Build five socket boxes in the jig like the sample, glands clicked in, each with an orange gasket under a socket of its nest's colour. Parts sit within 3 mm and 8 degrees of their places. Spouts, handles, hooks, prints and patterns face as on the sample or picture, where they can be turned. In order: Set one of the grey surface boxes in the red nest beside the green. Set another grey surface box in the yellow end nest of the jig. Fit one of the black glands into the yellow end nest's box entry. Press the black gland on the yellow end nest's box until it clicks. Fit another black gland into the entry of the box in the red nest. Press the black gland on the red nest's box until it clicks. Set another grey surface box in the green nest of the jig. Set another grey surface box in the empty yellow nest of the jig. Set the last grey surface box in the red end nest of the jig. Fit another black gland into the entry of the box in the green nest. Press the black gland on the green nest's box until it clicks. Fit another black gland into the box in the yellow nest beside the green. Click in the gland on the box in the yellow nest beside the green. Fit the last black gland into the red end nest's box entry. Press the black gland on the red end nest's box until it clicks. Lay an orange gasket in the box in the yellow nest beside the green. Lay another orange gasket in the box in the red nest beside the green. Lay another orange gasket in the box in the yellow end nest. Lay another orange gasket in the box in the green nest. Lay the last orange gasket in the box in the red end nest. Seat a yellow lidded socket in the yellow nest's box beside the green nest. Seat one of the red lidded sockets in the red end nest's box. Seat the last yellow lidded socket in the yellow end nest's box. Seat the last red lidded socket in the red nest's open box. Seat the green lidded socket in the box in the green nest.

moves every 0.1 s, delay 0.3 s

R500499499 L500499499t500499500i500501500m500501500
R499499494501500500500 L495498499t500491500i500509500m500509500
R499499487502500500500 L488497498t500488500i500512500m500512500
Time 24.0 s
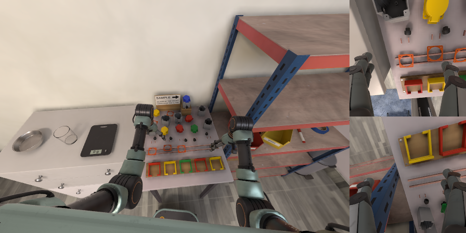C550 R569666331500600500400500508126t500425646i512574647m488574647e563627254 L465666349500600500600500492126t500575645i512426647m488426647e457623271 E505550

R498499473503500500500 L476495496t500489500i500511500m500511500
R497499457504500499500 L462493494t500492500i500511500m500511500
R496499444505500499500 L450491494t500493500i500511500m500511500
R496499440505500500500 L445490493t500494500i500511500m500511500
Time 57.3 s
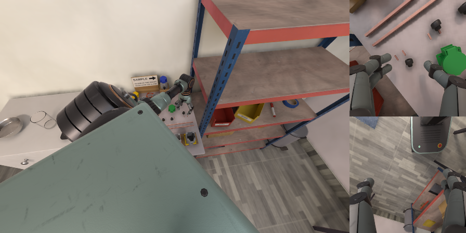C557 R565672203501600500437500578126t500425646i512574647m488574647e508609147 L514685382498598483411506546061t500540645i512461646m488461647e469613329 E551557

hold
hold
hold
hold
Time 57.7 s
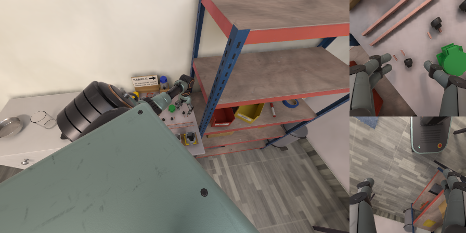C557 R565672203501600500437500578126t500425646i512574647m488574647e509609147 L515685382498598483411506546061t500540645i512461646m488461647e470612329 E551557

hold
L499499498
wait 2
L499498499
hold
L500500499t500496500i500504500m500504500
L500504499t500488500i500512500m500512500
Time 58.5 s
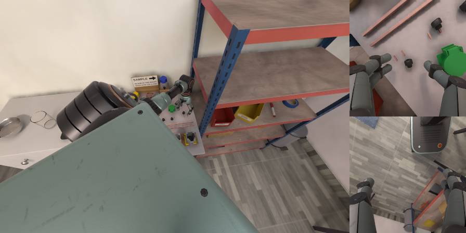C557 R565672203501600500437500578126t500425646i512574647m488574647e509609147 L515685382498598483411506546061t500540645i512461646m488461647e469613329 E551557

L500508499t500488500i500512500m500512500
L500509499t500488500i500512500m500512500
L499509498500501500500t500497499i500503499m500503499
L499508499t500497500i500502500m500503500
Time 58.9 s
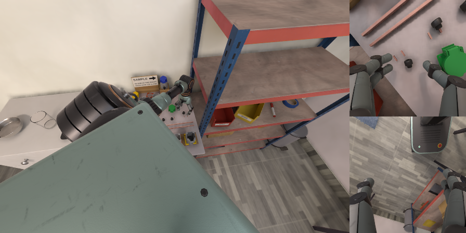C557 R565672203501600500437500578126t500425646i512574647m488574647e509609147 L515687382498598483411506546048t500533646i512468647m488468647e470613329 E551557

L499507499t500497499i500502499m500503499
L499504499t500491498i500506499m500507499
L500502499t500499500i500501500m500501500
Lt500496500i500503500m500503500
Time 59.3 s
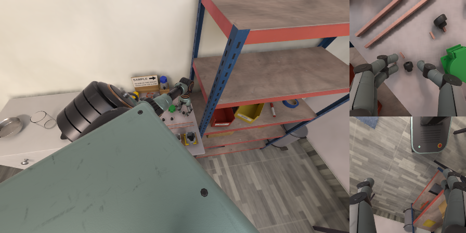C557 R565672203501600500437500578126t500425646i512574647m488574647e509609147 L515691382498598482412507547034t500526645i512474646m488475646e472613329 E551557

Lt500503501i500499501m500498501
Lt500502501
hold
Lt500497500i500503500m500504500
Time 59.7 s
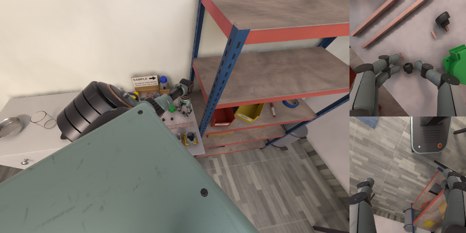C557 R565672203501600500437500578126t500425646i512574647m488574647e509609147 L515692382498598483412506547028t500523645i512477646m488478646e473612329 E551557

Lt500490500i500511500m500511500
Lt500497499i500503499m500503499
Lt500498500i500502500m500502500
Lt500496500i500505500m500505500
Lt500496501i500504501m500504501
Lt500496500i500504500m500505500
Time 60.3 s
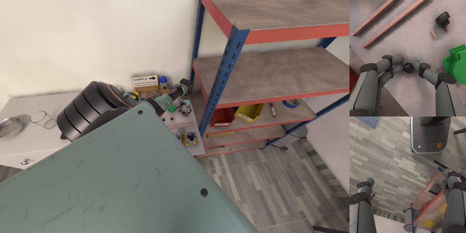C557 R565672203501600500437500578126t500425646i512574647m488574647e509609147 L515692382498598483412506547017t500518645i512483646m488483646e473613329 E551557

Lt500498499i500501499m500503498
Lt500493497i500504498m500507497
Lt500488495i500507497m500511496
L499498499t500488495m500511496
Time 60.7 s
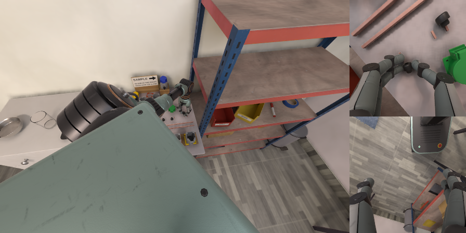C557 R565672203501600500437500578126t500425646i512574647m488574647e509609147 L515692382498598483412506547013t500516646i512486647m488484648e473613329 E551557

L499493499t500489495i500506498m500513495
L500487498t500490496m500514495
L501485492500499500500
L501484482500497500500m500515495
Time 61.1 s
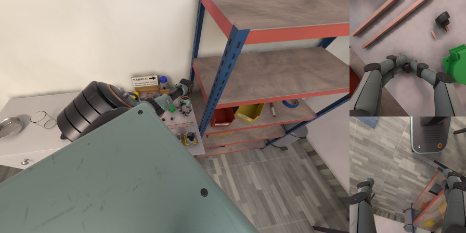C557 R565672203501600500437500578126t500425646i512574647m488574647e509609147 L514692382498598482412506547007t500513644i512493644m488484647e472613329 E551557

L504481467500496500500
L507478453500495500500
L508477444500494500500
L508476442500493500500
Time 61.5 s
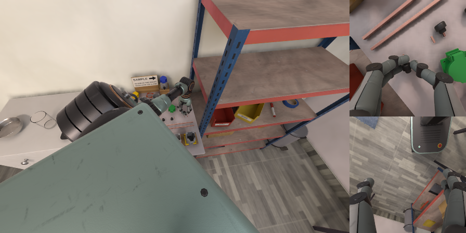C557 R565672203501600500437500578126t500425646i512574647m488574647e508609147 L515685377498598483411506544006t500512644i512495643m488483648e465616324 E551557

L509477441499493500500
L509478441499494500500
L509481444499494500500
L508485448499494500500
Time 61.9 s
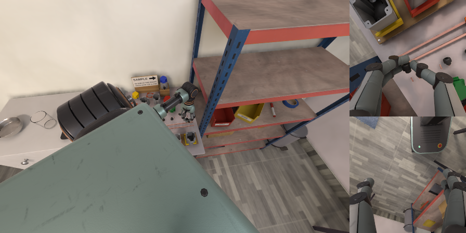C557 R565672203501600500437500578126t500425646i512574647m488574647e509609147 L519676353500599484407506536006t500512644i512495643m488483648e458623310 E551557

L507491453500495500500t500491497m500516494
L506497459500496500500
L505505467499496500500
L504512474499497500500
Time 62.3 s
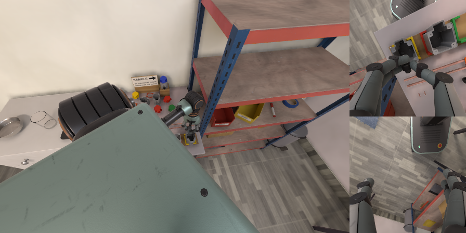C557 R565672203501600500437500578126t500425646i512574647m488574647e509609147 L523668329502599483404506527006t500512644i512495643m488483648e460628290 E551557

L502519483500498500500
L501525489
L500529496500499500500t500493497i500499501m500515494
L500528500
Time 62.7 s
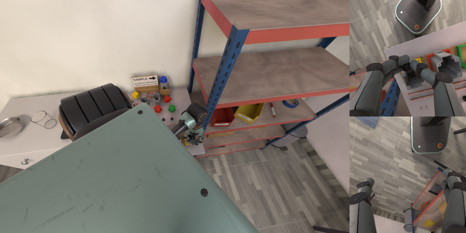C557 R565672204501600500437500578126t500425646i512574647m488574647e508609148 L525672316503598483403506522006t500512645i512495643m488484648e463628275 E551557

L499522502
L499513503
L499507502
L499503501
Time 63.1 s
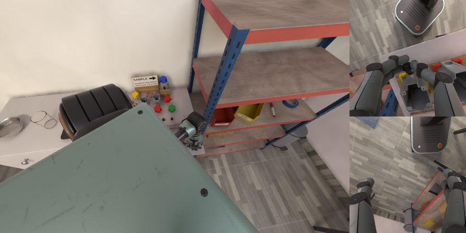C557 R565672204501600500437500578126t500425646i512574647m488574647e509609147 L525684314502598483402506521007t500513645i512494644m488484647e463628274 E551557

hold
L500500500
hold
hold
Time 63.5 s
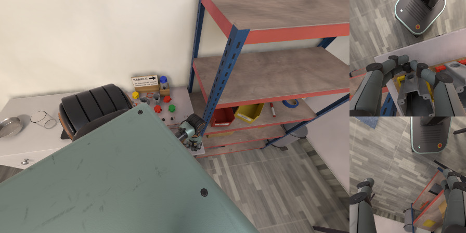C557 R565672203501600500437500578126t500425646i512574647m488574647e509609147 L525687315503598483402506521007t500513645i512494644m488484647e462628275 E551557

hold
hold
L499500501
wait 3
L499499504
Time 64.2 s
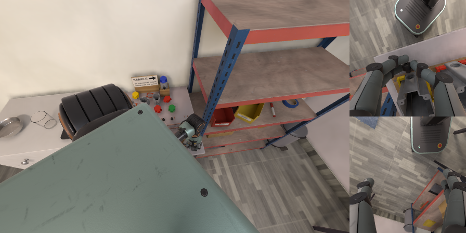C557 R565672203501600500437500578126t500425646i512574647m488574647e509609147 L525687315503598483402506521007t500513645i512494644m488484647e462628275 E551557

L498499508501501500500
L498499509
L498500508500501500500
L499500506
L499499503
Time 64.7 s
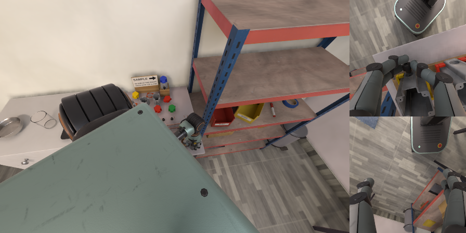C557 R565672204501600500437500578126t500425646i512574647m488574647e509609147 L525687318502599484403506521007t500513645i512494644m488484647e461628278 E551557

hold
hold
hold
Lt500494498m500511496
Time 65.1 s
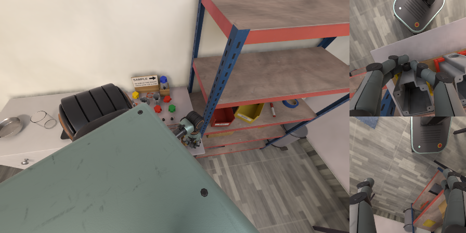C557 R565672204501600500437500578126t500425646i512574647m488574647e509609147 L524687320502599483403506522007t500513645i512494644m488484647e461628280 E551557

Lt500498499m500504499
Lt500501500i500499500m500499500
Lt500502500i500498500m500498500
Lt500503500i500496500m500497500
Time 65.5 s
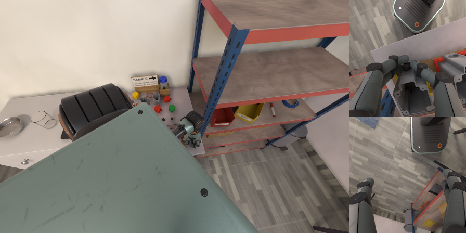C557 R565672204501600500437500578126t500425646i512574647m488574647e509609147 L524687320502599484403506522007t500513645i512494644m488483648e461628280 E551557

L500500501t500505500i500495501m500496500
Lt500510500i500488502m500493499
Lt500511500i500488502m500496499
Lt500509500i500490501m500499499
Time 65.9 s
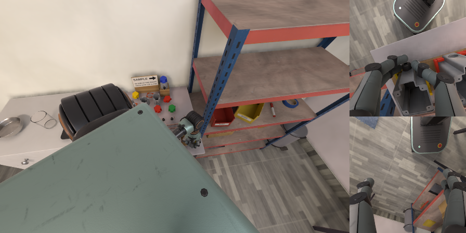C557 R565672204501600500437500578126t500425646i512574647m488574647e509609147 L524687320502599484403506522014t500516645i512491644m488480648e461628280 E551557

Lt500507500i500494501
L499500500500499500500
L499500497500496501500t500505501
L499499493501491502500i500499500
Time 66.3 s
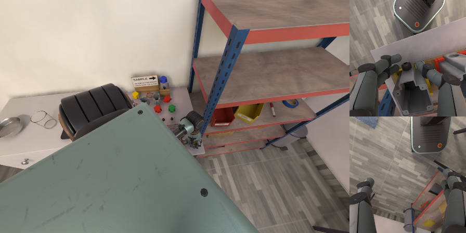C557 R565672204501600500437500578126t500425646i512574647m488574647e508609147 L524687320502599484403506522030t500525645i512479646m488477647e461628280 E551557

L499499487501485502500t500499501
L497500484501481503500t500496500
L495500487501481503500t500495500
L493501492501484502500
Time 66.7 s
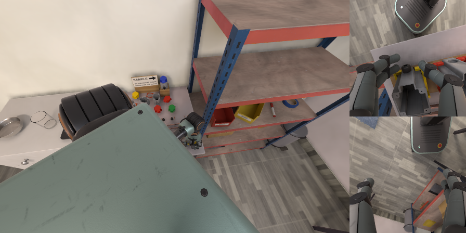C557 R565672203501600500437500578126t500425646i512574647m488574647e509609147 L524687317502599485400504509035t500529646i512478646m488477647e462628275 E551557

L492501497500490501500
L492501502500496501500
L494500507
L496500510500500500500
